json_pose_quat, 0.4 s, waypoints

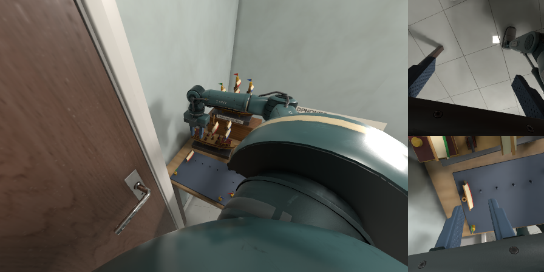R 448 -428 179, 2 1 -100, -96 -26 -2, 36. L 76 426 76, -1 1 -100, -1 -100 -1, 110. Base. Head -49 41. Camera 85 -63 621, 49 -57 -66, -75 -66 0
{"right": {"position": [0.448, -0.428, 0.179], "rotation": [0.010, -0.795, 0.606, -0.007], "gripper": 0.036}, "left": {"position": [0.076, 0.426, 0.076], "rotation": [0.007, -1.000, 0.004, 0.005], "gripper": 0.110}, "base": [0.000, 0.000, 0.000], "head": [-0.854, 0.722]}

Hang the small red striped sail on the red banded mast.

{"right": {"position": [0.475, -0.388, 0.099], "rotation": [0.000, -0.804, 0.595, 0.000]}}
